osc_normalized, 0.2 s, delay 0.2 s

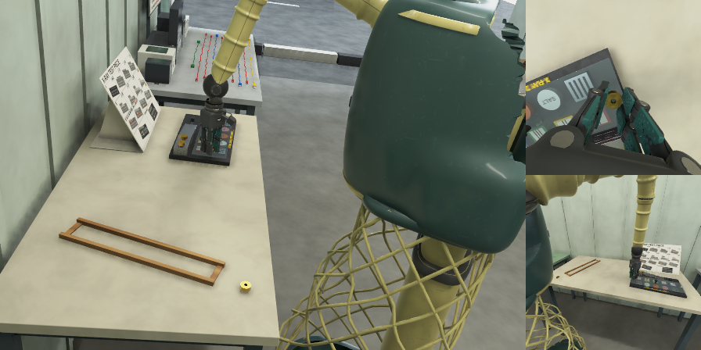R 709 -175 60, 0 0 -100, 22 98 0, 23. Base. Camera -65 1193 835, 33 -81 -48, -89 -44 13

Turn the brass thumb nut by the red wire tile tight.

[0.000, 0.000, 0.000, 0.001, 0.002, -0.425, 0.73, 0.000, 0.000, 0.000]
